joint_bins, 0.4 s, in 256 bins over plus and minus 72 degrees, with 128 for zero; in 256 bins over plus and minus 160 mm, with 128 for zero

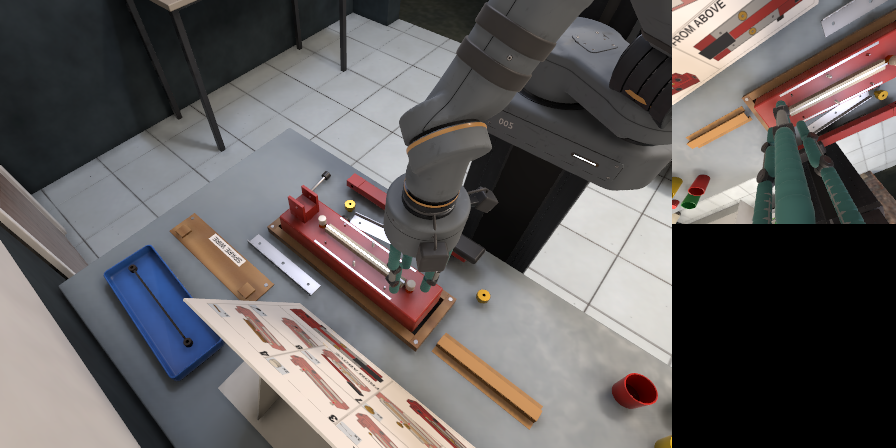R joints -61 86 35 119 -9 31 -46, 431 -3 106, -1 0 -100, 24 -97 0, 42. Torso joints 781. Base. Camera 724 129 665, -42 -42 -80, -68 74 -3

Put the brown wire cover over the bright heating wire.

107 120 134 124 129 125 140 83 130 128 128 128
